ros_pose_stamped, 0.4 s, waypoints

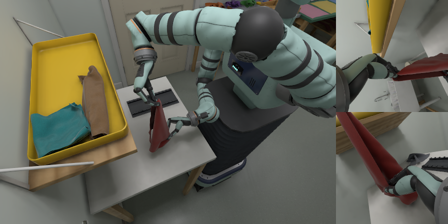R 441 48 114, 79 56 -25, 58 -82 0, 0, tips 13 33 105, 18 41 105, 4 39 106. L 476 34 327, -37 53 -76, -82 -57 0, 0, tips 14 -40 104, 23 -41 105, 5 -41 106. Base. Camera 583 335 709, -26 -53 -80, -91 41 3
right_pose: {position: {x: 0.4405, y: 0.0483, z: 0.1139}, orientation: {x: -0.755, y: -0.239, z: -0.582, w: 0.185}}
right_gripper: {position: 0.0000}
right_thumb: {thumb_x: 0.0131, thumb_y: 0.0329, thumb_z: 0.1052}
right_index: {index_x: 0.0184, index_y: 0.0407, index_z: 0.1051}
right_middle: {middle_x: 0.0045, middle_y: 0.0387, middle_z: 0.1057}
left_pose: {position: {x: 0.4759, y: 0.0338, z: 0.3265}, orientation: {x: -0.831, y: 0.436, z: 0.306, w: 0.160}}
left_gripper: {position: 0.0000}
left_thumb: {thumb_x: 0.0137, thumb_y: -0.0404, thumb_z: 0.1045}
left_index: {index_x: 0.0232, index_y: -0.0415, index_z: 0.1054}
left_middle: {middle_x: 0.0050, middle_y: -0.0412, middle_z: 0.1062}
base: {forward: 0.0000, left: 0.0000, turn_left: 0.000}

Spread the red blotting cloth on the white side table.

right_pose: {position: {x: 0.4370, y: 0.0357, z: 0.1217}, orientation: {x: -0.756, y: -0.280, z: -0.562, w: 0.185}}
right_gripper: {position: 0.0003}
right_thumb: {thumb_x: 0.0148, thumb_y: 0.0542, thumb_z: 0.0963}
right_index: {index_x: 0.0159, index_y: 0.0281, index_z: 0.0988}
right_middle: {middle_x: 0.0041, middle_y: 0.0315, middle_z: 0.1015}
left_pose: {position: {x: 0.4768, y: 0.0422, z: 0.3309}, orientation: {x: -0.842, y: 0.444, z: 0.285, w: 0.111}}
left_thumb: {thumb_x: 0.0153, thumb_y: -0.0608, thumb_z: 0.0948}
left_index: {index_x: 0.0162, index_y: -0.0302, index_z: 0.1002}
left_middle: {middle_x: 0.0039, middle_y: -0.0336, middle_z: 0.1018}
base: {forward: 0.0002, left: 0.0000, turn_left: 0.000}
